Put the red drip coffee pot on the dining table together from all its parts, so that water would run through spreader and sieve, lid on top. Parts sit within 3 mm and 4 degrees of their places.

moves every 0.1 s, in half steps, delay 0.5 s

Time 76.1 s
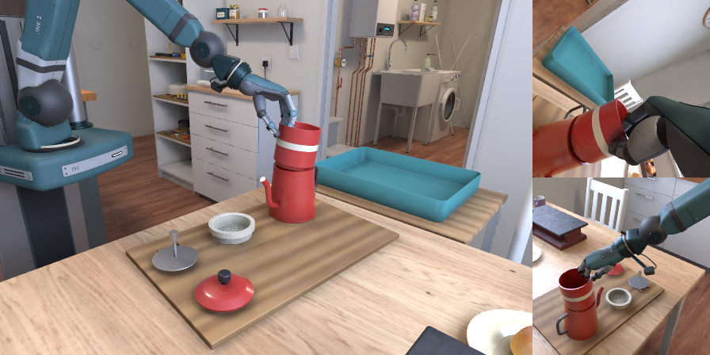C520 R508548455528591470595480526000t516539624i521553625m504556626e395455468

hold
hold
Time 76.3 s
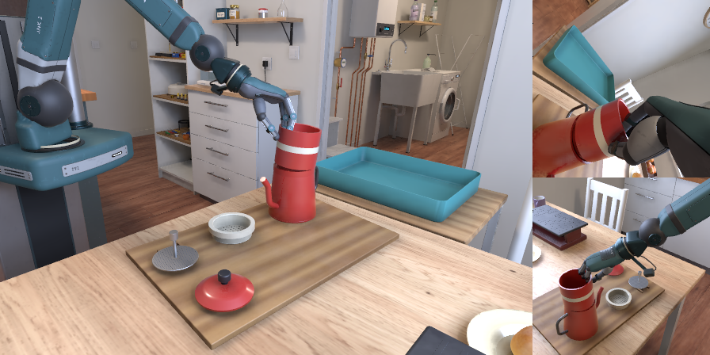C520 R508549455528591469595480525000t516539624i521553625m504555626e395455468

R500500498t501509497i500495498m500496498
Rt500501500i500499500m500499500
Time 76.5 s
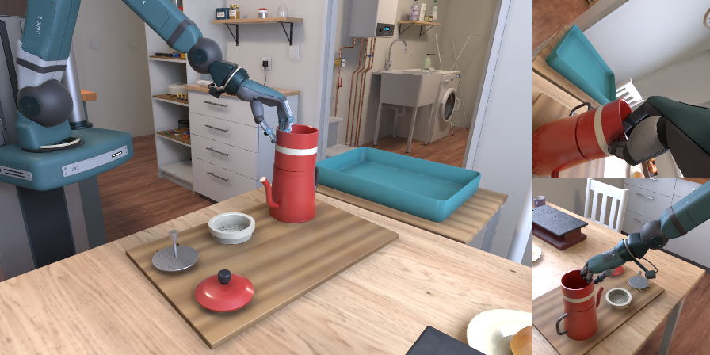C520 R506551455528591469595480525000t516539624i521553625m504555625e395455468

Rt500498500i500502500m500502500
Rt500496500i500504500m500504500
Rt500491500i500512501m500508499
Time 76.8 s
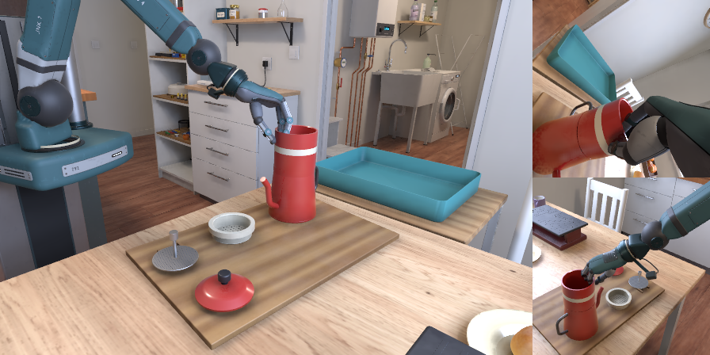C520 R506551454528591469595480525000t516539624i521553625m504555625e395455468

Rt500490500i500511500m500510500
Rt500495500i500507500m500507500
